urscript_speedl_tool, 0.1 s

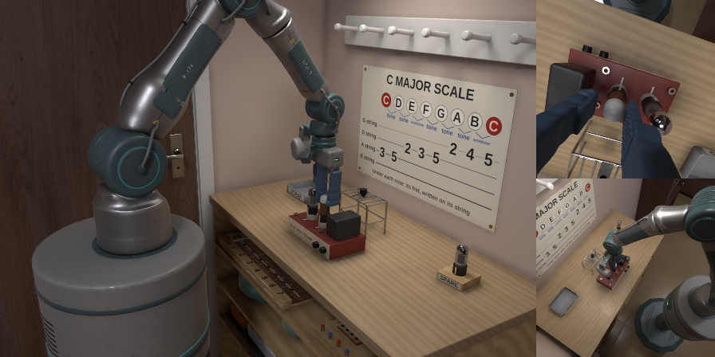R 143 498 1233, 0 100 0, -48 0 88, 37. Base. Camera 1483, 0 34 94, 100 1 0

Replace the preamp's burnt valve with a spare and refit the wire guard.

speedl(in_tool([0.000, 0.000, 0.000, 0.00, 0.00, 0.00]), a=5)
rq_move(150)
set_base([0.000, 0.000, 0.00])
